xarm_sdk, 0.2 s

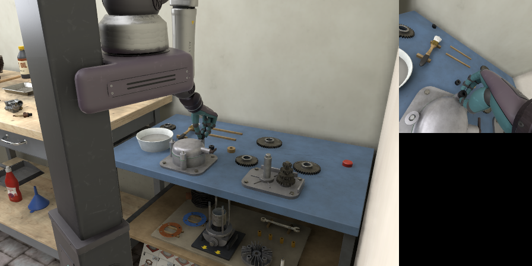R 442 235 90, 0 2 -100, 98 17 0, 13, tips 13 33 124, 23 62 125, 5 60 125, -10 43 56, -22 42 51. Base. Camera -314 -638 572, 60 70 -38, 76 -65 -1
arm.set_servo_cartesian([441.8, 235.1, 90.1, 179.8, -1.0, 100.1])
arm.set_gripper_position(114)
arm.move_thumb(13.4, 33.3, 123.8)
arm.move_index(23.4, 62.1, 124.7)
arm.move_middle(5.4, 60.3, 124.7)
arm.move_ring(-9.7, 43.3, 55.7)
arm.move_little(-21.7, 41.6, 51.0)
base.move(0.0, 0.0, 0.0)

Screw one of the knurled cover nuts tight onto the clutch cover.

arm.set_servo_cartesian([442.9, 236.2, 90.3, 179.4, -0.9, 74.6])
arm.set_gripper_position(0)
arm.move_thumb(17.4, 55.6, 114.7)
arm.move_index(21.1, 48.5, 119.6)
arm.move_middle(6.1, 51.6, 120.7)
arm.move_ring(-9.8, 43.5, 55.5)
arm.move_little(-21.1, 40.9, 51.7)
base.move(-0.1, 0.1, 0.0)
